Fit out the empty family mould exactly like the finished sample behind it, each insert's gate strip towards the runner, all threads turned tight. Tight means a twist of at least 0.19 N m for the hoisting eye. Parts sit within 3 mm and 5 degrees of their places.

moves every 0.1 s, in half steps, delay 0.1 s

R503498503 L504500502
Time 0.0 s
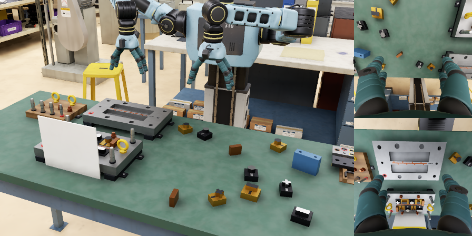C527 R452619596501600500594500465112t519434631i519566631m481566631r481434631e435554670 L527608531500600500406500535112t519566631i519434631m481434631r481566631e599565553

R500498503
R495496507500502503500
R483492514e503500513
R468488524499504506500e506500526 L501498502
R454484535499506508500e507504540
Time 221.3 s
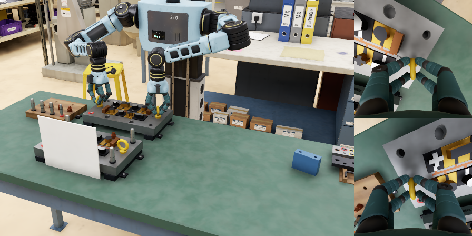C527 R418662614499600499575500434006t519486629i519508627m481514629r481489628e381620680 L481661587500600500600500504008t519511628i519487629m481489629r481513629e554584587

R500498500500490500500t499483501i500522503m500516501r500481502 L501498502500490500500t500519502i500484501m500481502r500516501
R501498502500488500500t500487501i500518503m500513501r500484502 L501498502500488500500t500514502i500487501m500484502r500513501
R501498502500484500500t500494501i500511502m500507501r500491502 L501500502500484500500i500492501m500491501r500508501
R501498502500476500500m500503501r500496501 L501500502500476500500t500502501
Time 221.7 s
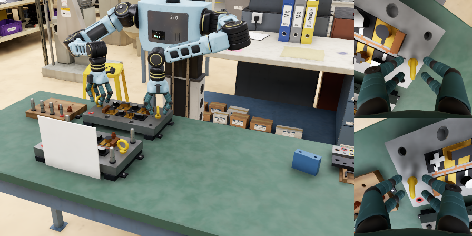C527 R417662613499600499579500438040t519470630i519527630m481528630r481473630e381619680 L481661587500600500600500510039t519528630i519473630m481472630r481527630e554584587

R501500502501464502500 L501500502500464500500
R501500502501446502500 L501498502500446500500
R501498502501428502500 L501498502498426501500r500501500
R501498502501402502500 L501498502498400501500i500499500m500499501
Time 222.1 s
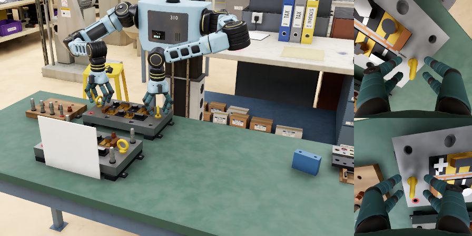C527 R417662613499600499590501457043t519470631i519529631m481530631r481471631e381618680 L481661587500600500595500531042t519530631i519471631m481471630r481529631e554584587

R503498503501380502500 L503498503498380501500e500498500
R503498503503364503500 L503498503500364500500
R501498502501356504500 L503498503501358502500
R501498502501354504500 L501500502501354502500
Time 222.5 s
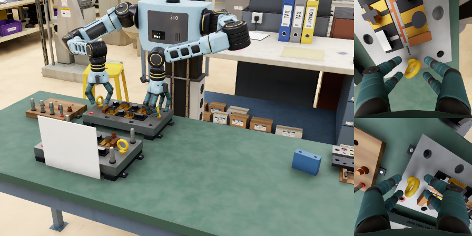C527 R418662613499600499598501520043t519470631i519529631m481530631r481471631e379616679 L481661587500600499557501582043t519530631i519470631m481470631r481530631e554584587

R501498502503354503500 L501500502501354502500e500500500
R501498502503354503500 L501500502500354500500
R501498502503354503500 L501498502500354500500
R501500502503354503500 L501498502500354500500
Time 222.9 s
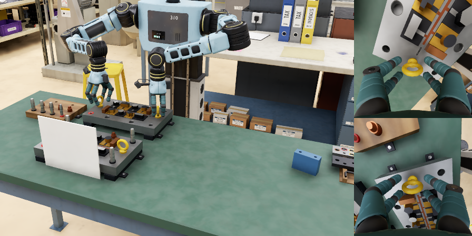C527 R417662613498600499553502585043t519470631i519529631m481530631r481471631e378613679 L481661587500600500480500598043t519530631i519470631m481470631r481530631e554584587

R501498502503354503500 L501498502498354501500
R501498502503354503500 L501498502498354501500e500498500
R501498502501354502500 L501500502500354500500
R501500502501354502500 L501500502500354500500
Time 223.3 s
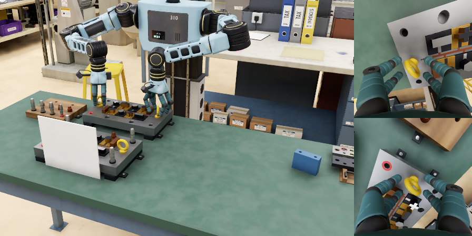C527 R417662613498600499475501597043t519470631i519529631m481530631r481471631e377611679 L481661587500600499415500553043t519530631i519470631m481470631r481530631e555584587

R501498502501354502500 L501500502500354500500
R501498502503354503500 L501498502500354500500
R503498503503354503500 L503498503500354500500e500496500
R501498502503354503500 L503498503500354500500
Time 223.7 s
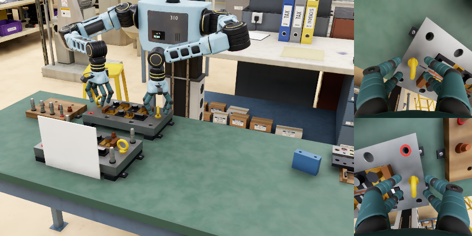C527 R417662613499600499413499549043t519470631i519529631m481530631r481471631e377608678 L481661587500600500403500475043t519530631i519470631m481470631r481530631e554585587

R501500502503354503500 L501498502500356500500
R501498502503354503500 L501500502500356500500
R501498502501354502500 L501500502500354500500
R501498502501354502500 L501500502500354500500
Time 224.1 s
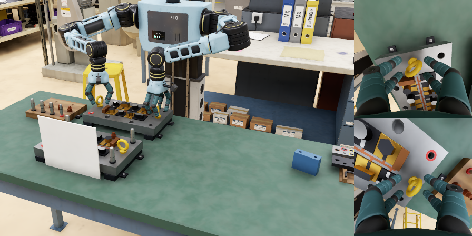C527 R417662613498600499404498471043t519470631i519529631m481530631r481471631e376607678 L481661587500600500451500413043t519530631i519470631m481470631r481530631e554584587

R501498502503354503500 L501498502498354501500
R501500502503354503500 L501498502498354501500e497498500
R501500502503354503500 L501498502501354502500
R501498502503354503500 L501500502501354502500
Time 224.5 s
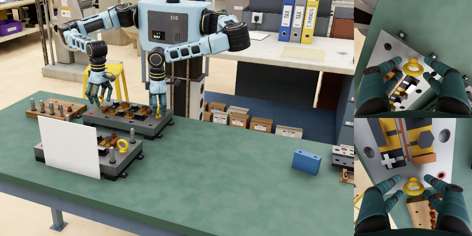C527 R418662613498600499455498411043t519470631i519529631m481530631r481471631e376605678 L481661587500600499529499404043t519530631i519470631m481470631r481530631e555585587

R500500503503356503500 L501500502501358502500
R501498502503372503500 L501500502500372500500
R501498502501392502500 L501498502500392500500e500498500
R503498503501430502500 L501498502500428500500
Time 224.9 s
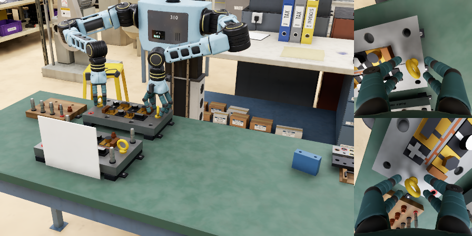C527 R417662613498600499530499404043t519470631i519529631m481530631r481471631e375603678 L481661587500600500587500450043t519530631i519470631m481470631r481530631e555585587

R501498502500462500500
R501498502
hold
hold
